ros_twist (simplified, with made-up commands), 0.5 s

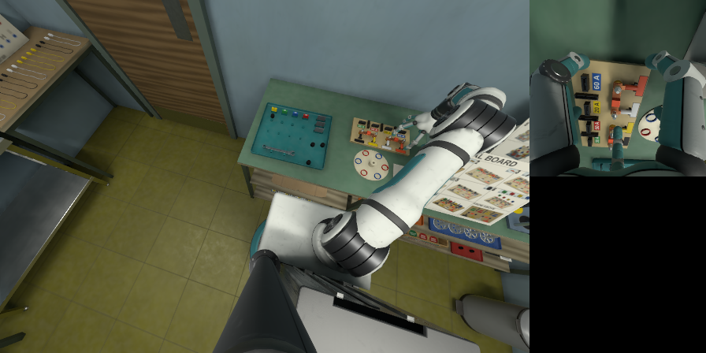R 678 -344 79, 0 0 -100, -67 75 0, 130, tips 0 -73 146, 69 -23 146, 43 59 146, -43 59 146, -69 -23 146. Base. Camera -3 200 818, 35 10 -93, 28 -96 0

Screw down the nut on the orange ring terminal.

twist: {linear: {x: -0.001, y: 0.000, z: -0.002}, angular: {x: 0.00, y: 0.00, z: 0.03}}
gripper: {position: 0.095}
thumb: {thumb_x: 0.000, thumb_y: 0.022, thumb_z: -0.001}
index: {index_x: -0.033, index_y: 0.011, index_z: -0.001}
middle: {middle_x: -0.022, middle_y: -0.028, middle_z: -0.001}
ring: {ring_x: 0.021, ring_y: -0.028, ring_z: -0.001}
little: {little_x: 0.033, little_y: 0.010, little_z: -0.001}
cmd_vel: {linear: {x: 0.000, y: 0.000}, angular: {z: 0.000}}
